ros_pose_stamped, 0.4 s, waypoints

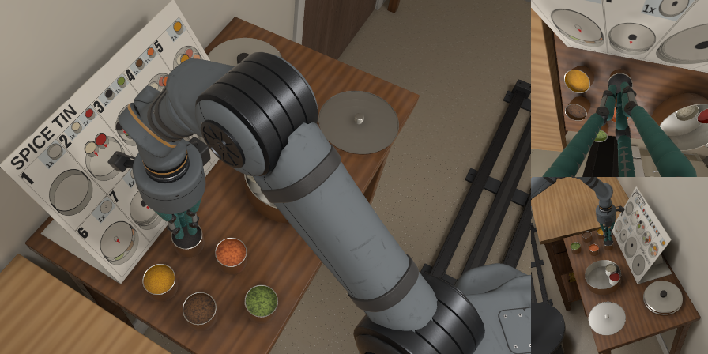R 581 23 72, 0 0 -100, 80 -61 0, 12. Camera 240 318 914, 27 -46 -85, -86 -52 0
pose: {position: {x: 0.5807, y: 0.0227, z: 0.0719}, orientation: {x: 0.896, y: 0.444, z: 0.001, w: 0.001}}
gripper: {position: 0.0116}

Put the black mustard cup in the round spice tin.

pose: {position: {x: 0.5802, y: 0.0207, z: 0.0474}, orientation: {x: 0.896, y: 0.444, z: 0.000, w: 0.001}}
